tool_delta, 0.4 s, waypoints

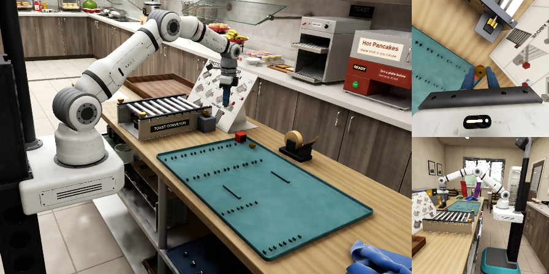R 116 468 1500, 0 100 0, 27 0 96, 27. Base. Camera 635, 2 39 92, 100 -6 0

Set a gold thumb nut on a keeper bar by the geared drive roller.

R571556488499500416473 B500500500
